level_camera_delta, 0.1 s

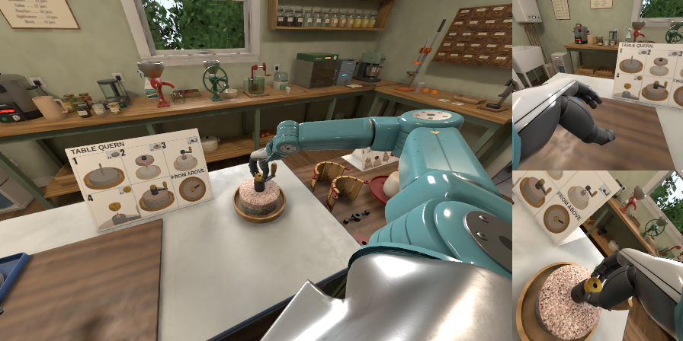R 13 409 490, 0 100 -1, -58 1 81, 28, tips 16 26 124, 24 68 125, 6 68 125. L -466 356 97, 35 77 54, 83 0 -55, 58, tips 15 -10 125, 24 -83 126, 6 -83 125. Base. Head -42 38. Camera 555, 0 62 79, 100 0 0

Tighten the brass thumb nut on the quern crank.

R501500500501551500485t502516496i499492498m500491497 L501500500t500500500i500499500m500500500 B500500500 E500500
